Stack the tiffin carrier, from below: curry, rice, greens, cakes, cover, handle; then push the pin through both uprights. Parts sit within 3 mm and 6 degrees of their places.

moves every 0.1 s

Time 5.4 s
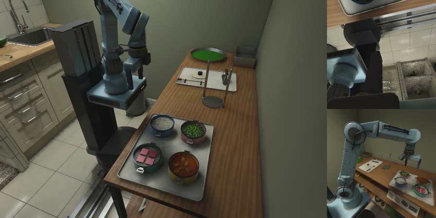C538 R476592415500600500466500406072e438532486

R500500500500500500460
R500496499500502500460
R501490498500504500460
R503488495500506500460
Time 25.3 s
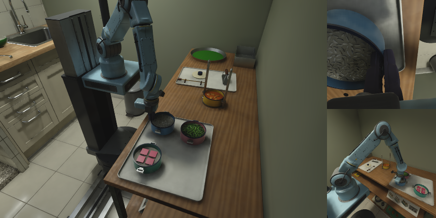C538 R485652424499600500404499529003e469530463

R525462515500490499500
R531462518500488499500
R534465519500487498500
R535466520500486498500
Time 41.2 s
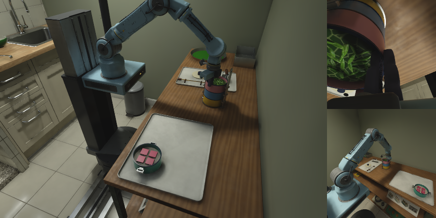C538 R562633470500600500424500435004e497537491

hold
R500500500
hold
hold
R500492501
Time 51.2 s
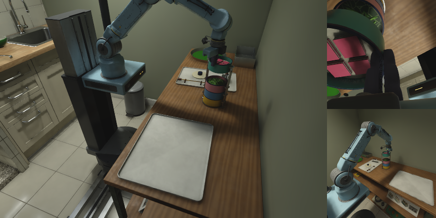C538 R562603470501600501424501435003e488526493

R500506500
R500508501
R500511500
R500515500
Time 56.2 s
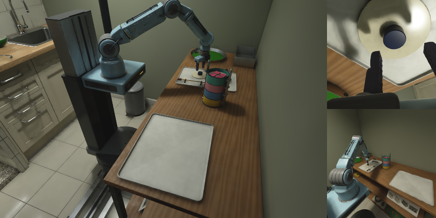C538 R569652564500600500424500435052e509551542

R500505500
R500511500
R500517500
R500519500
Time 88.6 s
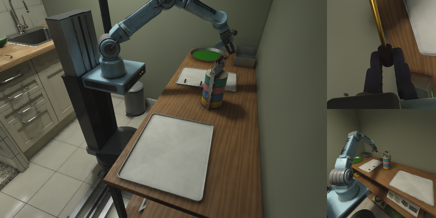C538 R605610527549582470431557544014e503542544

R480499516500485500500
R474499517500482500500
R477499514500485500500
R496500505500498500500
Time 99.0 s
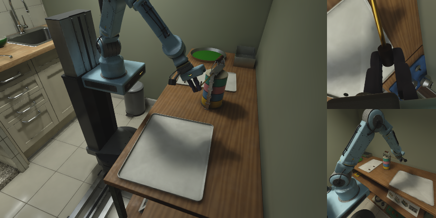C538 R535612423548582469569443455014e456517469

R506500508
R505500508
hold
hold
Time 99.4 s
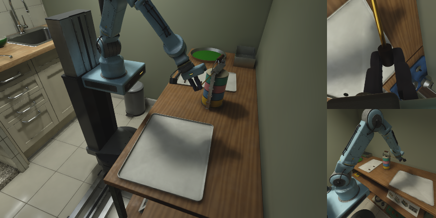C538 R536612425548582469568443454014e457517470

hold
R501501501
R499500498
R498500496
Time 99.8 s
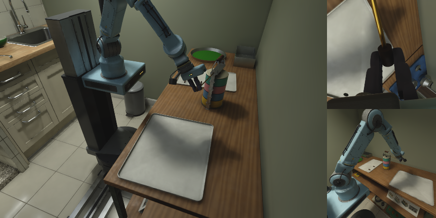C538 R535612424548582469568443455014e457517470

R500500496501498499500
R510501492501492499500
R520500487500485499500
R525500486500482499500
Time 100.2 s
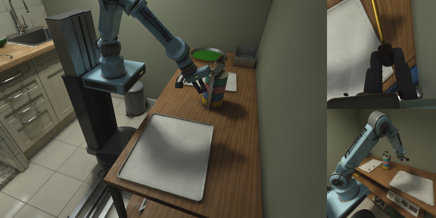C538 R540612421552582475574443464014e453523459

R522499488500485499500
R504499496500498500500
R483500505500512500500
R473499512500518500500
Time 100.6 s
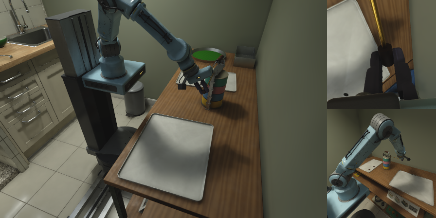C538 R541612420552582476574442465014e451526455

R473500513500518500500
R476501514500517501500
R478500513500515501500
R481500513500514501500
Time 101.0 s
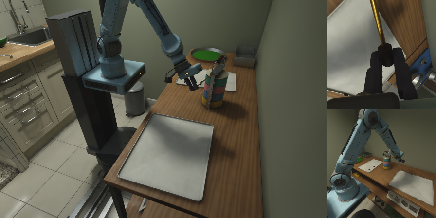C538 R531612426545582464563442448014e459514475

R483500513500513501500
R484501513500512501500
R490500507500507500500
R501500495500497500500
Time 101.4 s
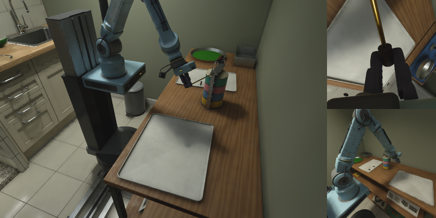C538 R526612431540582458555442439014e466511490

R510501486500490500500
R514501483500487500500
R517500483500486500500e481514456
R519499482500485500500e482518457
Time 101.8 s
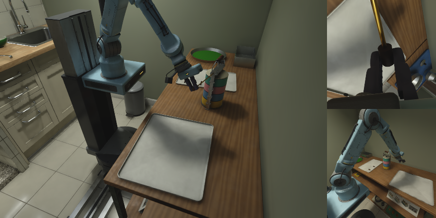C538 R533612424547582468567443452014e459515474

R523500482500483500500
R525499483499482499500
R527499484499482499500
R522498488500486499500
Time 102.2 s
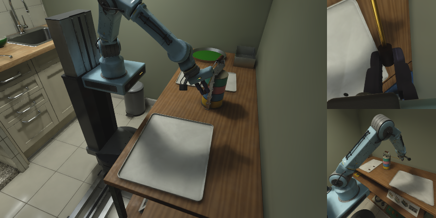C538 R544613418554582481577443471014e452527454

R501499497500499499500
R482499505499512499500
R473498511499518500500
R473499513500518501500
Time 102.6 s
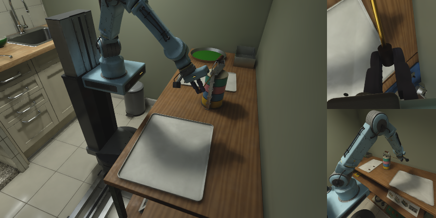C538 R537612422550582472570442459014e454521462

R476500513500516501500
R478500513500515500500
R480500513500514501500
R481500513500513501500
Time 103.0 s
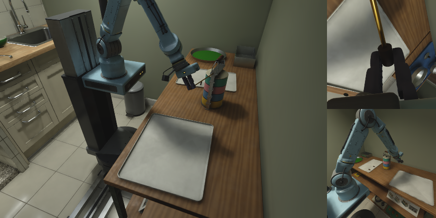C538 R529612427544582462561442445014e462513482

R484500512500512501500
R495500502500503501500
R507501489500493501500
R514502482501487500500
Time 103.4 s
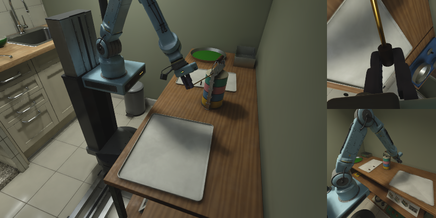C538 R528612428542582462560443444014e463512485

R517501481500485500500e483512457
R518499482499485500500
R512499488500491499500
R503499494500497499500
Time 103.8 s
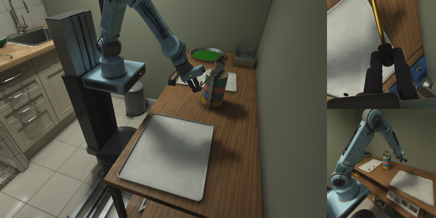C538 R535612423549582470569443455014e457517469

hold
hold
R510501491500492500500
R521501485500485500500
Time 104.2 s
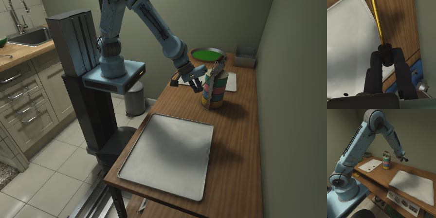C538 R538612421551582474572443461014e456519466

R526501484500482500500
R522499487500485499500
R503499496500498499500
R483499504499511500500
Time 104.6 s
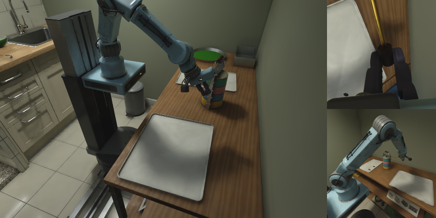C538 R544613417554582482577443471014e452528453

R474498511499517500500
R474500513500518500500
R476500514500517501500
R478500515500516501500
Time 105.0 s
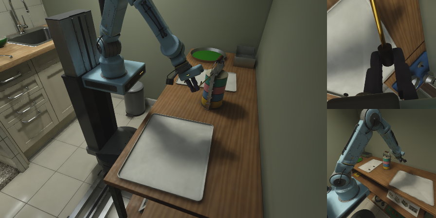C538 R533612423547582467566442452014e458516472

R481500514500514501500
R483500515500514500500
R487500514500512500500
R498500502500502501500
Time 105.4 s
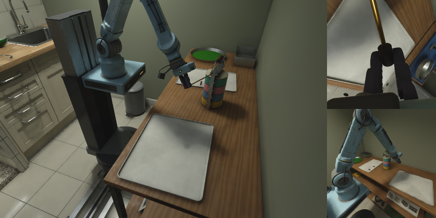C538 R525612430540582458555442439014e465511489

R509501489500492501500
R515502483500486500500
R519500483500484499500e482513457
R522499483500483499500
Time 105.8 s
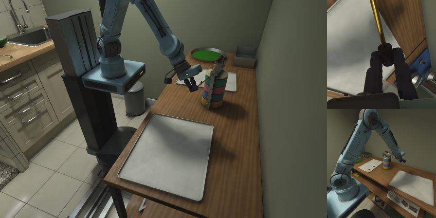C538 R532612423547582467567443452014e460515475

R524500484501482500500
R525500485500481500500
R526499486500481499500
R520499490500486499500
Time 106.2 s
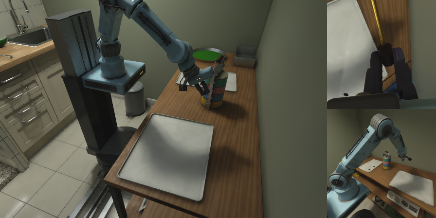C538 R543612417554582481577443472014e453526456

R500500499500500499500
R481500510500513499500
R474499515500518500500
R474500514500518501500
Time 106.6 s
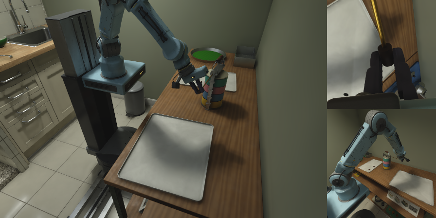C538 R536612420550582472570442459014e455520463

R476500515500518501500
R478499516500517501500
R481500516500516501500
R483500516500515500500
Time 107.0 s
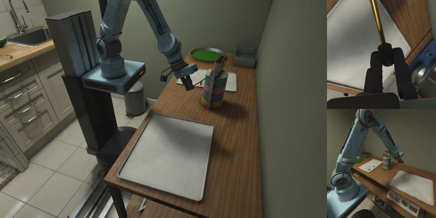C538 R527612427542582461558443442014e462512482

R490500510500509500500
R503500497500498501500
R513501486500489501500
R518501482500484500500
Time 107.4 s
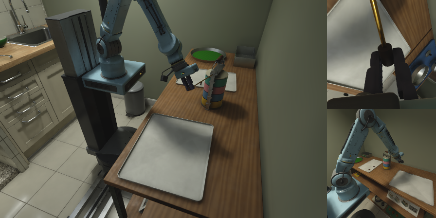C538 R529613425543582463562443446014e463513482

R520500482500483499500e482515456
R514499487500488499500
R506499496
hold
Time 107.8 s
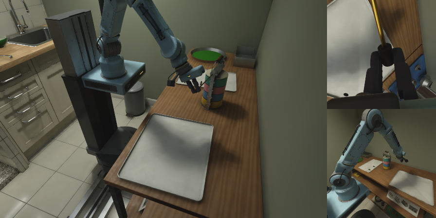C538 R533612421548582469569443455014e457517470

hold
R503500499501499499500
R506500499501497499500
R507500500
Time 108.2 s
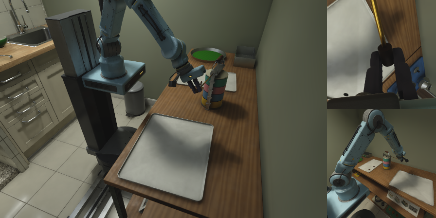C538 R535612421550582471569443457014e457518468

R506500503501498500500
R505499505
R503499504
R504499506
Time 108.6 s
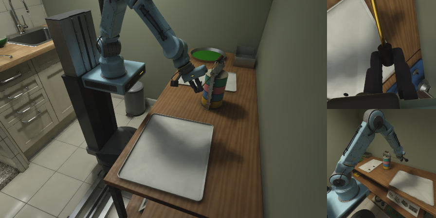C538 R537612422550582472570443457014e457518468

R505500508
R506500509
R506500509
R505500509
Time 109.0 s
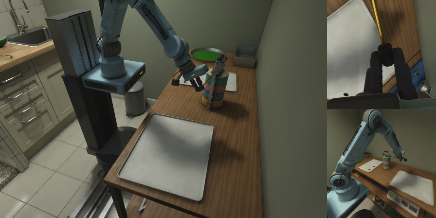C538 R538612424550582472569443456014e458518469

R505500508
R504501507
R503501505
hold
hold
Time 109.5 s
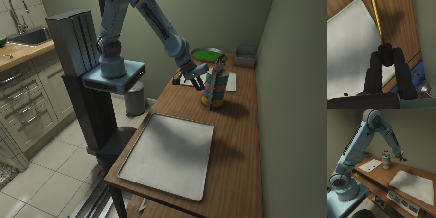C538 R539612425550582472569443456014e459518470

R500501500
R498501497
R497500496
R498499497
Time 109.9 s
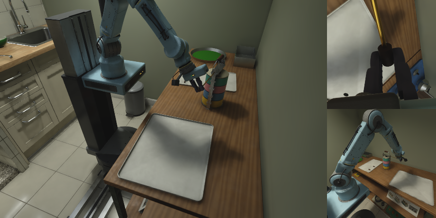C538 R537612423550582472570443457014e459518469

hold
hold
R512500496500492499500
R524500490500484499500
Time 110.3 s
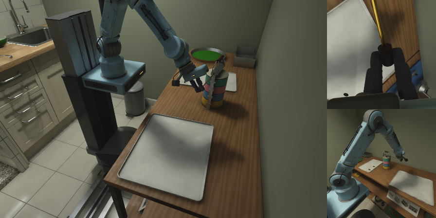C538 R539612422551582474572443461014e457520466

R529501489501481499500
R526499492501483499500
R506499500500496499500
R486499508500511500500
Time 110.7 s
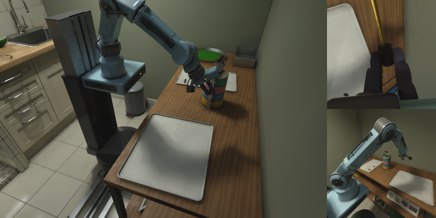C538 R548612418555582486579443477014e454529453

R476499513500517500500
R476499515500517500500
R477500517501517500500
R478499518500517501500
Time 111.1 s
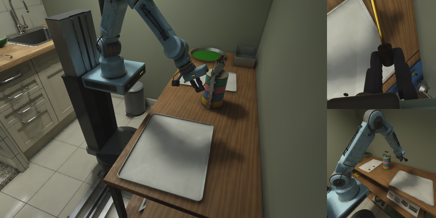C538 R537612424550582470569442456014e459517471

R481499518500516500500
R483499518500515500500
R493499509500507500500
R507500496500494500500
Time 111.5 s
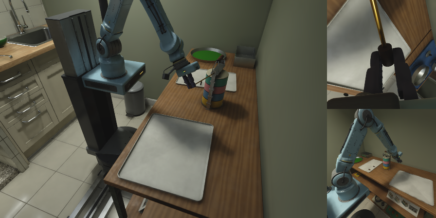C538 R530612429543582461559442443014e465512486

R517501487501486500500
R522500485501483500500
R524499486500482499500
R525499488500482499500e488522459
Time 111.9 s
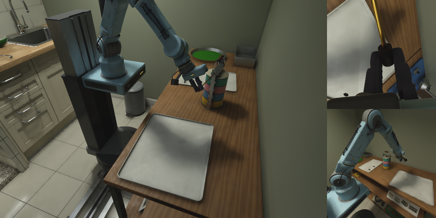C538 R538612423550582473571443459014e458519468

R527499489500482499500
R528499491500482499500
R521500494501487499500
R500500502501500499500
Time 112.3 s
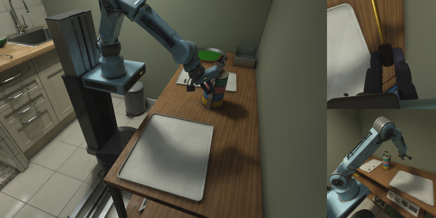C538 R549612418555582486579443478014e455530453

R482500509500513499500
R474499514500518500500
R475500515501518501500
R476500517500518501500
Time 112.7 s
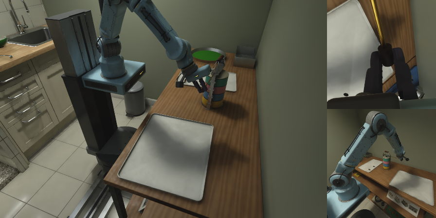C538 R539612422551582474572443460014e458519466

R477500518500518500500
R480500518500517500500
R483499517500514500500
R494499508500505500500
